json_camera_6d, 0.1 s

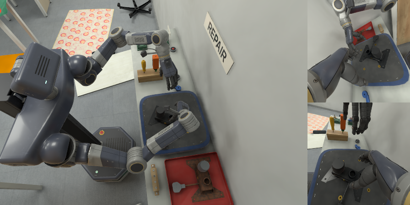R 112 56 916, -30 36 88, 36 -81 46, 88, tips 15 -5 124, 21 98 126, 4 99 126, -12 99 122, -27 96 106. L 65 -119 922, -1 49 87, -44 -78 44, 88, tips 15 5 124, 21 -98 125, 4 -99 125, -12 -99 121, -28 -96 107. Base. Camera 1039, -2 -49 -87
{"right": {"position": [0.112, 0.056, 0.916], "rotation": [-0.880, -0.460, -0.116, 0.364, -0.812, 0.456], "gripper": 0.088, "thumb": [0.015, -0.005, 0.124], "index": [0.021, 0.098, 0.126], "middle": [0.004, 0.099, 0.126], "ring": [-0.012, 0.099, 0.122], "little": [-0.027, 0.096, 0.106]}, "left": {"position": [0.065, -0.119, 0.922], "rotation": [-0.897, 0.383, -0.220, -0.442, -0.784, 0.435], "gripper": 0.088, "thumb": [0.015, 0.005, 0.124], "index": [0.021, -0.098, 0.125], "middle": [0.004, -0.099, 0.125], "ring": [-0.012, -0.099, 0.121], "little": [-0.028, -0.096, 0.107]}, "base": [0.000, 0.000, 0.000]}

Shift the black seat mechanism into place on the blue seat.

{"right": {"position": [0.112, 0.053, 0.925], "rotation": [-0.881, -0.460, -0.115, 0.366, -0.813, 0.453], "gripper": 0.088, "thumb": [0.015, -0.006, 0.125], "index": [0.021, 0.098, 0.126], "middle": [0.004, 0.099, 0.126], "ring": [-0.012, 0.099, 0.122], "little": [-0.028, 0.099, 0.105]}, "left": {"position": [0.062, -0.150, 0.921], "rotation": [-0.822, 0.495, -0.281, -0.569, -0.717, 0.402], "gripper": 0.088, "thumb": [0.015, 0.005, 0.124], "index": [0.021, -0.098, 0.126], "middle": [0.004, -0.099, 0.125], "ring": [-0.012, -0.099, 0.122], "little": [-0.028, -0.099, 0.105]}, "base": [0.000, 0.000, 0.000]}
